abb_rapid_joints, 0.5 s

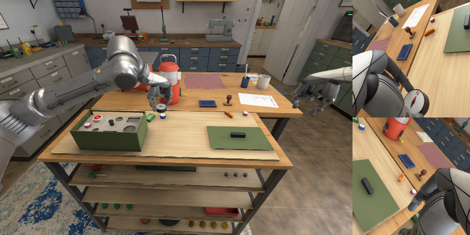R joints 85 102 -69 121 104 -57 12, 564 -393 1043, 0 1 -100, 88 48 0, 19, tips 15 26 134, 17 76 136, 7 47 80, -11 43 71. L joints 72 52 -46 118 72 -79 32, 632 84 998, 4 3 -100, -71 71 -1, 24, tips 14 -22 134, 16 -78 135, 7 -48 68, -12 -47 60. Torso joints 582. Base. Head 3 36. Camera 142 3 1302, 81 4 -59, 5 -100 0
T_ROB_R: MoveAbsJ [84.6,101.7,-68.9,120.7,104.2,-56.6,12.4], vmax, fine, tool0;
T_ROB_R: g_MoveTo 19.1;
T_ROB_R: Set_thumb [14.5,26.1,134.1];
T_ROB_R: Set_index [16.6,75.6,135.6];
T_ROB_R: Set_middle [6.9,47.1,79.9];
T_ROB_R: Set_ring [-10.7,43.3,71.0];
T_ROB_L: MoveAbsJ [71.5,51.7,-46.2,118.0,71.8,-78.8,32.1], vmax, fine, tool0;
T_ROB_L: g_MoveTo 24.4;
T_ROB_L: Set_thumb [14.0,-22.4,133.9];
T_ROB_L: Set_index [16.1,-77.8,134.9];
T_ROB_L: Set_middle [6.6,-48.3,68.0];
T_ROB_L: Set_ring [-11.5,-46.8,60.2];
Set_torso [581.8];
Set_base [0.0,0.0,0.0];
Set_head [2.6,36.0];

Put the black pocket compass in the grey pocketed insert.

T_ROB_R: MoveAbsJ [84.6,101.6,-68.9,120.6,104.1,-56.6,12.4], vmax, fine, tool0;
T_ROB_R: g_MoveTo 19.2;
T_ROB_R: Set_thumb [14.8,26.0,134.1];
T_ROB_R: Set_index [16.6,75.2,135.6];
T_ROB_R: Set_middle [6.8,47.3,80.1];
T_ROB_R: Set_ring [-10.8,43.3,71.1];
T_ROB_L: MoveAbsJ [61.2,67.7,-38.3,130.4,78.4,-76.1,28.4], vmax, fine, tool0;
T_ROB_L: g_MoveTo 9.2;
T_ROB_L: Set_thumb [14.0,-39.4,131.0];
T_ROB_L: Set_index [18.0,-61.9,131.1];
T_ROB_L: Set_middle [6.6,-48.1,67.7];
T_ROB_L: Set_ring [-11.6,-46.8,60.2];
